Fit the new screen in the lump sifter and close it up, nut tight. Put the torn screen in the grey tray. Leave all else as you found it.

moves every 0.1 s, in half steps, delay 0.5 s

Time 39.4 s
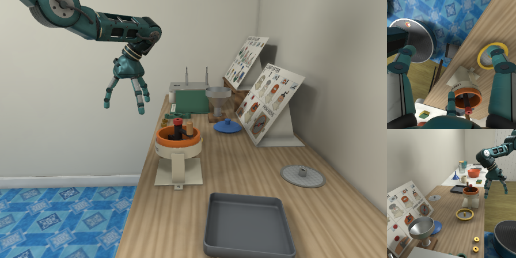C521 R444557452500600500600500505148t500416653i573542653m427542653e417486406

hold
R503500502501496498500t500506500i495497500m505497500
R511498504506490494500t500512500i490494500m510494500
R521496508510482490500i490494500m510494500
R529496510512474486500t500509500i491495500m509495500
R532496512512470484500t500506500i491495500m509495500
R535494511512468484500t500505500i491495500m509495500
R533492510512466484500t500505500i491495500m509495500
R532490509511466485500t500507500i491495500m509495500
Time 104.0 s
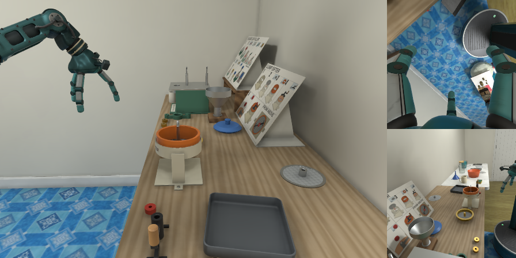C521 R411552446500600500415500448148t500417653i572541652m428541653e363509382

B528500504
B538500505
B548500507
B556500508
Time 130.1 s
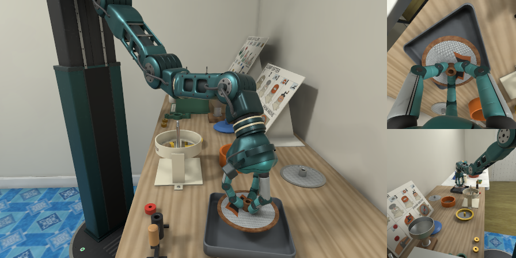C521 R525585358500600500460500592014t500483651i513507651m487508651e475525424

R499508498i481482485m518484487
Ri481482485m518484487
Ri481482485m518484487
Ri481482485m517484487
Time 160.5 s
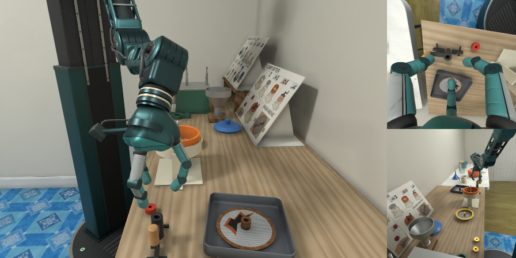C521 R478570349500600501535499594058t500455653i529517653m471517653e455508424

R501510502500498500500t500511497i491495496m509495496
R503528500500494500500t500503500i502501500m498501500
R503540500500494500500t500505499i494497498m506497498
R503544500500496500500t500496502i507504503m493504503
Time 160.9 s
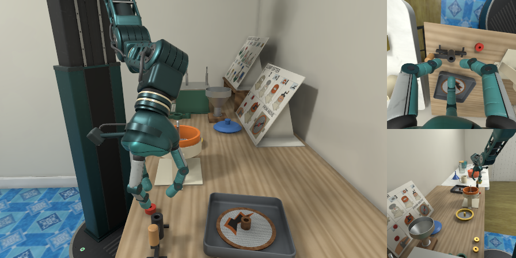C521 R478571348500600500537500593040t500469653i523514652m476514652e456507423

R500542500
R500540500
R500536500
R500528500
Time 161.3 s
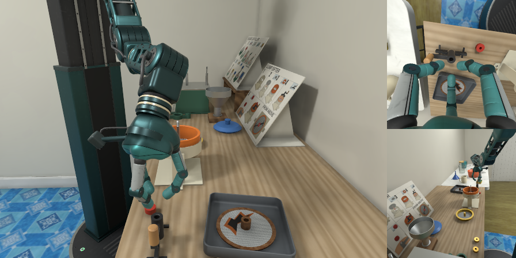C521 R478573348500600500535500594026t500476650i518510650m483510650e456507423

R501518502
R501518504t500500502i497498500m503498500
Rt500505502i492496500m508496500
Rt500508502i490494500m510494500
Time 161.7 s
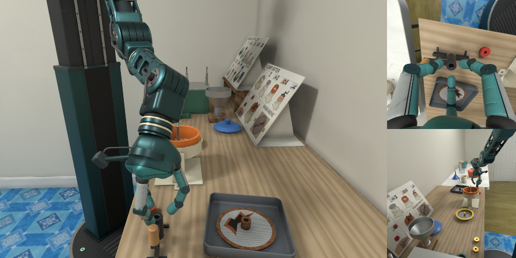C521 R478582348500600501533499594038t500472652i523514652m477513652e457505421

Rt500499501i497498499m504498499
Rt500504498i488493494m511494494
Rt500510494i479488487m519489488
R499514511t500516492i474485483m524486484
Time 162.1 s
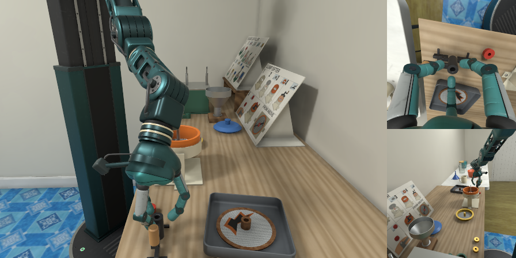C521 R478584347500600499533501594037t500475651i524514653m476514653e458501418

R499504508t500513494m523487485
R498488507t500507497
R498460504
R498434501t500505497m523487485
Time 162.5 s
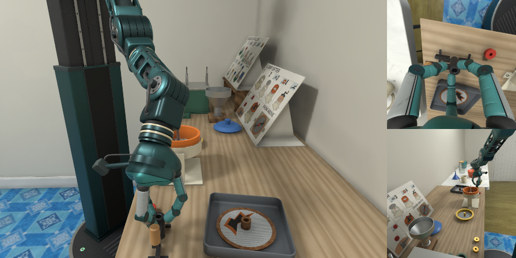C521 R479585346500600498533502594023t500481650i519511653m483510652e458501418

R498434501m523487485
R500450503m523487485
R500472500m523488485
Ri475487484
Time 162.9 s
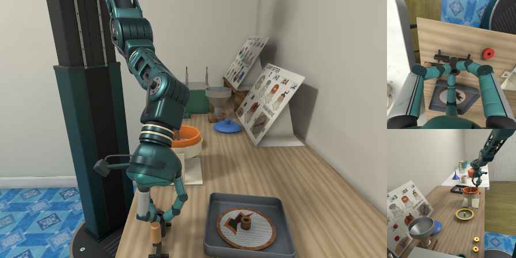C521 R479585348500600500533500594015t500490647i517510651m485509651e457503420

Ri475487484m523488485
Ri475487484m523488485
R500496503i475487484m523488485
R502486519500494500500i475487484m523488485
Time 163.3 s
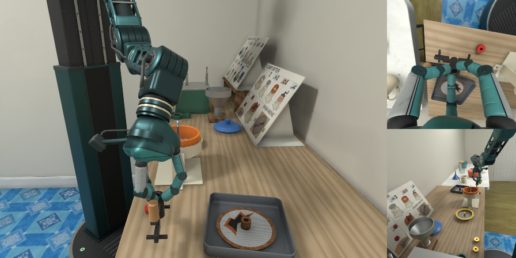C521 R478572348500600500533500594015t500490647i517510651m485509651e455508424

R505474540500488500500i475487484m523488485
R506458567500482500500i475487484m523488485
R507444587500478500500i475487484m523488485
R509438596500474500500i475487484m524488485
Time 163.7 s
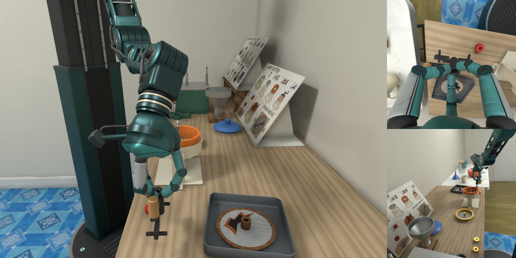C521 R478571348500600500533500594015t500490647i517510651m485509651e455508424

R509438596500474500500i475488484m524488485
R508438595501474502500i475488484m524489485
R508438595503474500500i475488484m524489485
R509438596503474500500i474488484m524489485
